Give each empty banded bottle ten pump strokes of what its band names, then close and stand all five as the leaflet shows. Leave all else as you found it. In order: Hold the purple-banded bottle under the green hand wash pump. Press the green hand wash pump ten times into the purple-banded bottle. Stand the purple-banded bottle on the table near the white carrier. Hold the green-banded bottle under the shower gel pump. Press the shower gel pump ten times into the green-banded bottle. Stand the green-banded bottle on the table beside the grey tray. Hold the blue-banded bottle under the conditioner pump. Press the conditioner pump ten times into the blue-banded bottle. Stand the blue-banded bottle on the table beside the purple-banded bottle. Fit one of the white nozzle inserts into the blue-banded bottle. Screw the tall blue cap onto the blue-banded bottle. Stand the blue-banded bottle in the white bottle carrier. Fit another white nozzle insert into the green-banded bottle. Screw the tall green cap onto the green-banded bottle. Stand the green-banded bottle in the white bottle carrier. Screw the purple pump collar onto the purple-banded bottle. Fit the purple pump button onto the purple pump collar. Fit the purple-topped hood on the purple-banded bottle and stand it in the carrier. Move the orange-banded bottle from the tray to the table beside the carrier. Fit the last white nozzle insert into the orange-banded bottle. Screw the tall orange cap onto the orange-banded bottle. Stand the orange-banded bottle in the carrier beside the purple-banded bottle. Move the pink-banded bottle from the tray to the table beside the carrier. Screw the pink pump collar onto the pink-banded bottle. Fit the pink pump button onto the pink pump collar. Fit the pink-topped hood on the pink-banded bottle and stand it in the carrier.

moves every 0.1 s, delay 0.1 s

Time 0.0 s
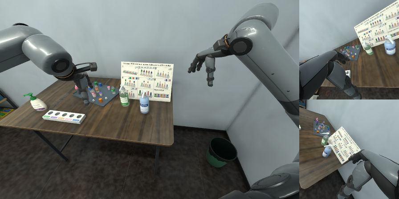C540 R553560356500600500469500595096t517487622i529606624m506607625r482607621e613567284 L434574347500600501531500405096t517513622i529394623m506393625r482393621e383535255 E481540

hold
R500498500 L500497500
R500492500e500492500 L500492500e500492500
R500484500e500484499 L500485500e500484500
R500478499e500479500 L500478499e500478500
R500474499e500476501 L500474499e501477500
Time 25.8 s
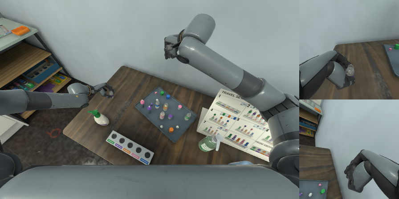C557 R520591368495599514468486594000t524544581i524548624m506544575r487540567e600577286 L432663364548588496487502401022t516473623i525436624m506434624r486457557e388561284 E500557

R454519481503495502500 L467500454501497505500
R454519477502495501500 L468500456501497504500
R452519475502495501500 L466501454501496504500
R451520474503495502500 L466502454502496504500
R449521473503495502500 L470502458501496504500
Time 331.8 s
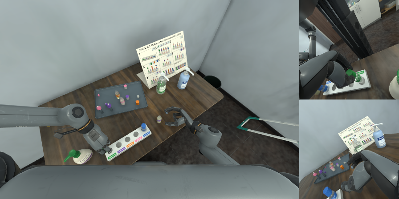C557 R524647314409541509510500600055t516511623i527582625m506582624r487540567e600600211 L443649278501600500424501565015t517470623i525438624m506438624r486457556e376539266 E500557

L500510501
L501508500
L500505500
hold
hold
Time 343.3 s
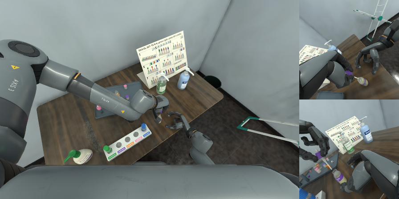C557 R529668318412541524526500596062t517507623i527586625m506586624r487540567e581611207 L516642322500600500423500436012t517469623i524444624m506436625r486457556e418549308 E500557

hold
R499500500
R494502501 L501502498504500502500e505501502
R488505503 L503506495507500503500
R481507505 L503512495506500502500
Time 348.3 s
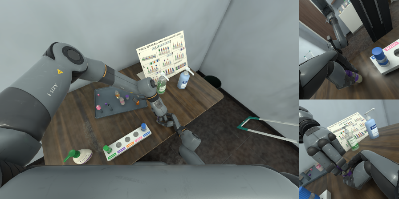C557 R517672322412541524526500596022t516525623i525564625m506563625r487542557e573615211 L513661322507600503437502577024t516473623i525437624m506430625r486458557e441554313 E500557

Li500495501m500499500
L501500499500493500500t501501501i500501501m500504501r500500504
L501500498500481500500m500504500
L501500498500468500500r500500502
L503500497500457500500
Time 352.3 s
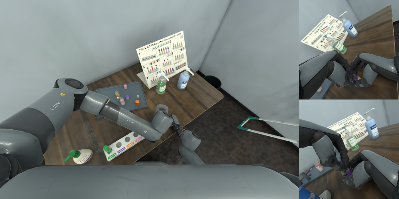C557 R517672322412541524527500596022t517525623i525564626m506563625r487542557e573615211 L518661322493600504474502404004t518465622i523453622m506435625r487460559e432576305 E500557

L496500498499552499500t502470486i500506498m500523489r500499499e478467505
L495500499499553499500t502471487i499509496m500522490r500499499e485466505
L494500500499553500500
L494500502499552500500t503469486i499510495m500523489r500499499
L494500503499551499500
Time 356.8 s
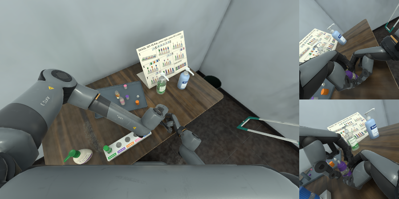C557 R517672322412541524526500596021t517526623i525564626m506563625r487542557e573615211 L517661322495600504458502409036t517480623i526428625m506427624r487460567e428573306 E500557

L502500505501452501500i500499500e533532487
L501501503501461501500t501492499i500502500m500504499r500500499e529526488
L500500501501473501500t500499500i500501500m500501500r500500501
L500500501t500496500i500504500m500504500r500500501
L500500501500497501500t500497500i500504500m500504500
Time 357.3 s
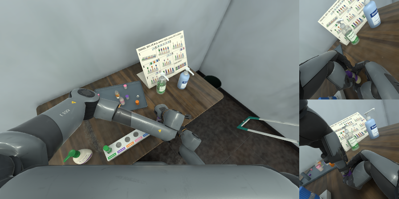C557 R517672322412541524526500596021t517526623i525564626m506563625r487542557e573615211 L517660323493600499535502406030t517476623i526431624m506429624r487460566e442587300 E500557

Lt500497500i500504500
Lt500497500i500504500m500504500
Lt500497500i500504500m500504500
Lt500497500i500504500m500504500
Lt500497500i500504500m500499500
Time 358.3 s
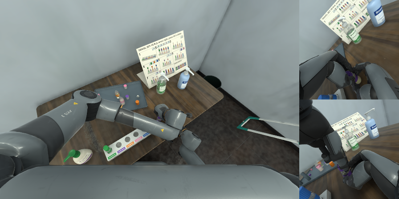C557 R517672322412541524526500596021t517526623i525564626m506563625r487542557e573615211 L517660324492600499538502407018t517472623i524443625m506433624r487460567e444588300 E500557

Lt500491498i500504498m500504499r500500499
Lt502478493i499510495m500510496r500500497
Lt503470489i499513493m500514494
L500500499500506500500t502480493i499509496m500511496r500500497
L500500498500518500500i500504499m500514495r500500497
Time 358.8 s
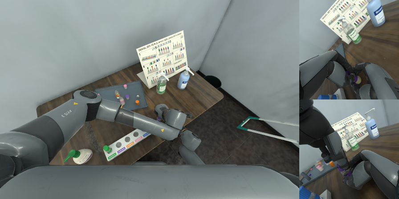C557 R517672322412541524526500596021t516525623i525564626m506563625r487542557e573615211 L517661324492600499538502407006t518465622i524451622m506434624r487460565e444588300 E500557

L500499498500531500500t501481493i500504499m500516494r500500497e479480511
L499500497500542499500t502477491i500506498m500518493r500500497
L498500496500550499500t502474488i499507496m500519491r500500497e468465513
L497500496499552500500t503472487i499507496m500519491e469462511
L496500497499552500500t503471487i499512495m500520491r500499497e472463508
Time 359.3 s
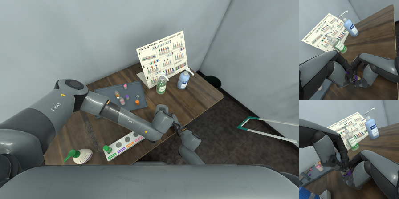C557 R517672322412541524527500596021t517526623i525564626m506563625r487542557e573615211 L518661322493600505476503403004t518465622i524453622m506435624r487460560e432576305 E500557

L495500498499552499500m500521491e477466505
Rt504538485i498477491m500480491r500501500 L494500499499552499500e484468504
L494501500500552500500t503470486i499513494m500518492r500499499e495472505
L494501501500553500500t503469486m500518492
L494501503499552500500m500519492r500498499
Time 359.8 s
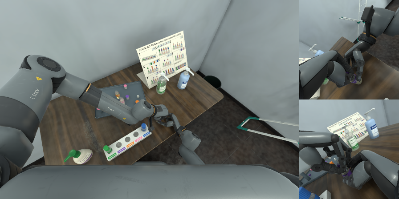C557 R517672322412541524527500596021t517526623i525564626m506563625r486543557e573615212 L516661320499600509405502468002t518464622i523454623m506437624r487459557e423559309 E500557

L494501505499552500500
L494501506499552500500
L495501506499548500500t503468485i499515493m500520491
L497501506499538501500
L499501505500526501500t503472486i499512494m500519491r500501501
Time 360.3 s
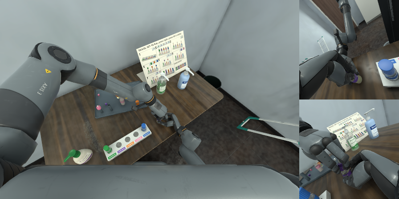C557 R517672322412541525527500596021t517526624i525564626m506563625r486543557e573615212 L514661321507600505420503560002t518463622i523453623m506436625r486457556e434554312 E500557

L500501503500513500500t501487495i500497500m500509496r500502504
Lt499508500i502481502m500496499r500501505
L500501502t498517501i502475501m500492499r500502507
Lt498519501i502479501m500492499r500502507
Lt498514501i501488500m500493500r500501505
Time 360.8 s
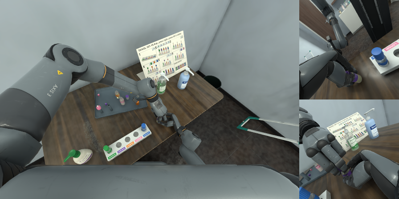C557 R517672322412541524527500596021t517526624i525564626m506563625r486543557e573615211 L513661322507600503437502577018t518469623i525438625m506431625r487459562e440555313 E500557

Lt500504500m500498500
hold
L500500500500495500500
L501500499500484500500t500499500m500501500
L502500497500472500500
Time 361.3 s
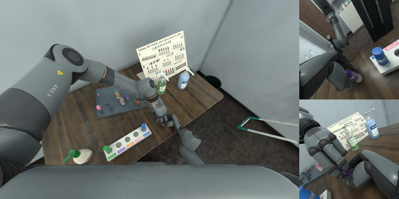C557 R517672322412541524526500596021t516526624i525564626m506563625r486543557e573615211 L513661322507600503434502575038t517481623i526426625m506426624r487460567e440555313 E500557

L502500497500461500500
L503500497500455500500
L504500498501453500500
L504500499501452500500
L504500499501453499500
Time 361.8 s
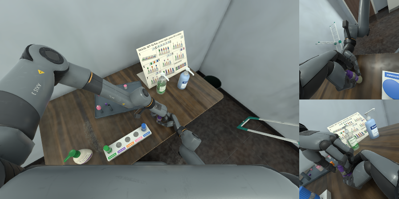C557 R517672322412541524526500596021t516526624i525564626m506563625r486543557e573615211 L515661321503600507401502512037t517480623i526426625m506426624r487460567e427554311 E500557

L504500500501457500500
L503500500500464500500
L502500500501476500500
L501500500501489500500
hold
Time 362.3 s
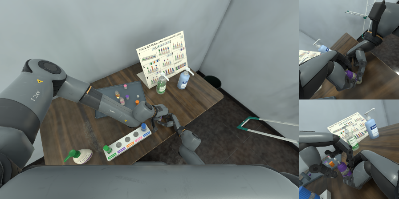C557 R517672322412541524526500596021t516526624i525564626m506563625r486543557e573615211 L516661321498600507417502444037t517480623i526426625m506426624r487460567e422563308 E500557

hold
hold
hold
hold
hold
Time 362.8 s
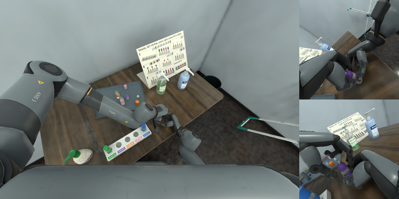C557 R517672322412541524526500596021t516526624i525564626m506563625r486543557e573615211 L516661321497600507419502442037t517480623i526426625m506426624r487460567e422564307 E500557

hold
hold
hold
Rt507548476i498471488m500475487 L498499502i500501500e501494502
Rt507550474i497470487m500474486 L497497504t501490499i499506499m500505499r500500499e500493502
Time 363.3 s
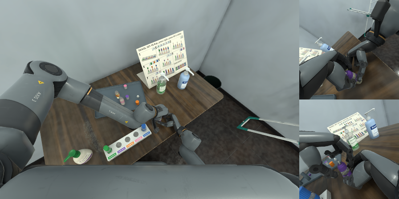C557 R517672322412541524526500596021t516526624i525564626m506563625r486543557e573615211 L516661321497600507419502442037t517480623i526426625m506426624r487460567e422564307 E500557

Lt500498500i500503500m500502500r500500501
Rt508550473m500474486 L499500501t500496500i500505500m500504500r500500501
Lt499498501i500504500m500504501
Li500505500
Lt500496500i500505500m500505500r500500499
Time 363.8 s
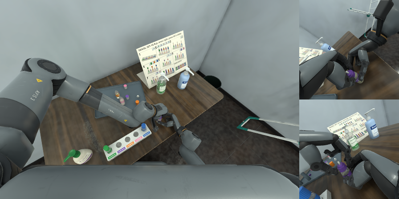C557 R517672322412541524526500596021t515525624i525563626m506562625r486543557e573615211 L515660322497600508419502442027t517475623i525432625m506431624r487460567e422562308 E500557

Lt500495500i500505500m500505500
Lt500499500i500505500m500505500
Li500501500m500505500
Lt502483495i499508497m500507497r500500499
Lt504464486i499516494m500514493r500500497
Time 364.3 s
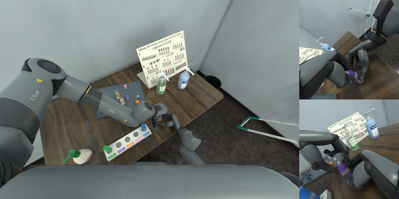C557 R517672322412541524526500596021t515526624i525563626m506562625r486543557e573615211 L515660322497600508419502442020t516474624i525437625m506437625r487460566e422562308 E500557

Lt507451473i498524489m500521487
Li498524489r500500497
Li498526488m500523487r500500497
L500499501500501500500r500500497
L500499501500508500500r500500497
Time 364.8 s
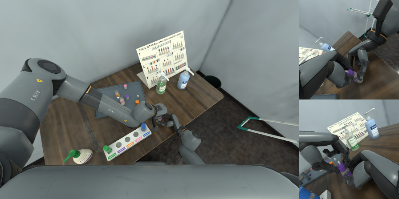C557 R517672322412541524527500596021t515526624i525563626m506562625r486543557e573615211 L515660322497600507419502442015t515469623i525438624m506438624r487460562e422562308 E500557

L499499501500516500500
L499499501500525500500t509454474r500499497
L499499501500531500500
L499499501500533500500
Rt510550473i498470486 L499499501500532499500r500499499
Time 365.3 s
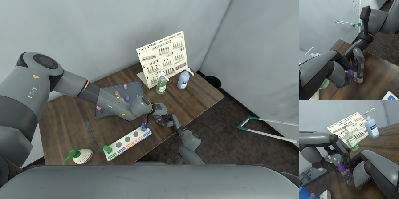C557 R517672322412541524527500596021t515526624i525563626m506562625r486543557e573615211 L515661322500600508403502474015t516469623i525438624m506438624r487459558e423557309 E500557

L499499501500527499500
L500499501500521500500
L500499501499512500500
hold
L500499500500501500500
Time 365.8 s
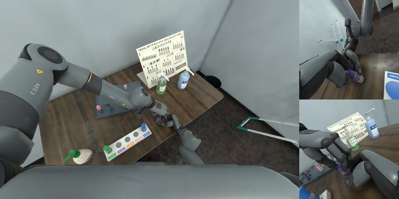C557 R517672322412541524527500596021t517526624i525563626m506562625r486543557e573615211 L515661322504600507402502518015t516469623i525438625m506438624r487458557e427553311 E500557

hold
hold
L500499501500510500500
L500499501500518500500
L500499501500513500500
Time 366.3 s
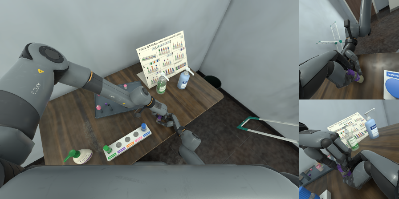C557 R517672322412541524527500596021t517525624i525563626m506562625r486543557e573615211 L515661322504600506403502524015t516469623i525438625m506438624r487458557e429553311 E500557

hold
hold
hold
hold
hold
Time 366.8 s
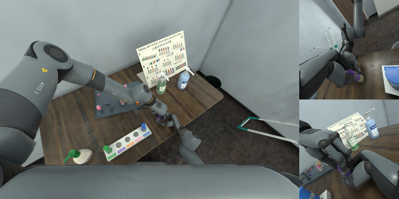C557 R517672322412541525527500596021t517525624i525563626m506562625r486543557e573615211 L515660323504600506406502535015t517469623i525438625m506438624r487458557e431552312 E500557

L501499500
hold
hold
hold
L500499500501507499500
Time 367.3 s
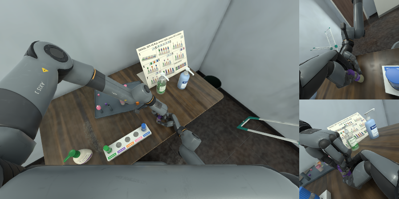C557 R517672322412541525527500596021t517525624i525563626m506562625r486543557e573615211 L515660323504600506406502534015t517469623i525438625m506438624r487458557e431552312 E500557

L500499500501513499500
L500499501500519500500
L500499501500522500500e515503502
L500499501500520500500
Rt506551473 L500499500500516500500
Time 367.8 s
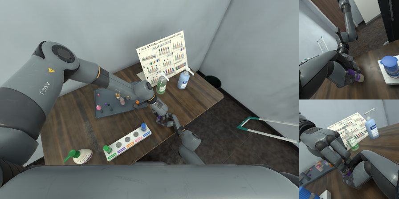C557 R517672322412541525527500596021t518525624i525563626m506561625r486543557e573615211 L515660323506600505418502557015t518469623i525438625m506439624r487458557e436553312 E500557

L500498500500509500500
hold
L500499500500501500500
hold
hold
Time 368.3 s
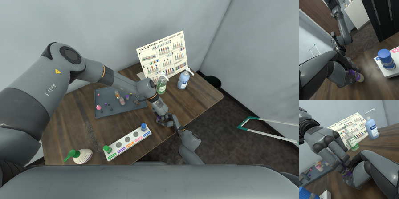C557 R517672322412541525527500596021t517525624i525563626m506561625r486543557e573615211 L515660323506600504428502569014t520469623i525437625m506440624r487458557e439554313 E500557

L500498500500507500500t503455474m500521488r500499499
L500498501500513500500
L500499501500510500500
hold
hold
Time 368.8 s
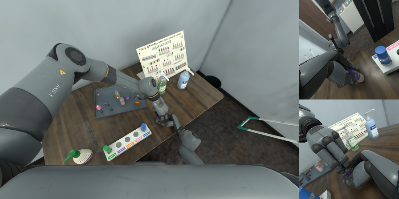C557 R517672322412541525527500596021t517525624i525563626m506561625r486543557e572615211 L515660323507600503436502577014t521469623i525436625m506439624r486457556e442554313 E500557

Lt501456475i498529487
hold
hold
hold
hold
